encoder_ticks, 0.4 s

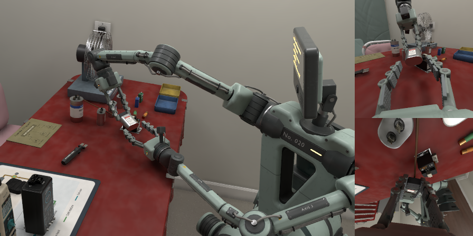R joints 119 37 114 56 41 108 13, 346 -623 84, -17 56 -81, -98 0 20, 34. L joints 57 -23 -91 69 -36 -2 -76, 342 -524 66, -1 -100 0, -98 1 20, 70. Torso joints 241. Camera 980 354 734, -61 -63 -48, -77 63 14
3397,2467,3347,2684,2520,3279,2198,34,2692,1789,1010,2834,1639,2028,1188,70,241

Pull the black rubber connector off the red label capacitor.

3396,2467,3347,2684,2520,3282,2198,21,2690,1782,1011,2823,1638,2030,1187,70,241
